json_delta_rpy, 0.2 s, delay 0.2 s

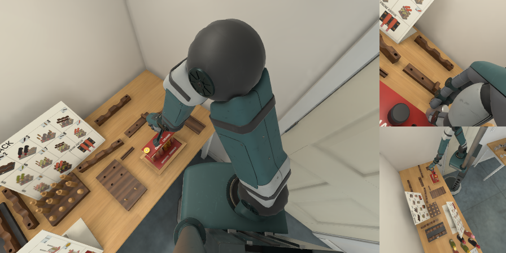R 325 345 231, 0 0 -100, 64 77 0, 6, tips 16 35 123, 24 52 124, 8 60 126. Base. Head 4 64. Camera 2 176 929, 44 3 -90, 6 -100 0

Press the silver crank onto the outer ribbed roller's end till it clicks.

{"arm": {"position": {"x": -0.3, "y": -0.7, "z": 0.6}, "grip": 0.00, "thumb": {"thumb_x": -1.6, "thumb_y": -6.9, "thumb_z": 3.8}, "index": {"index_x": 0.6, "index_y": 3.5, "index_z": 2.0}, "middle": {"middle_x": 0.6, "middle_y": 2.9, "middle_z": 1.9}}}
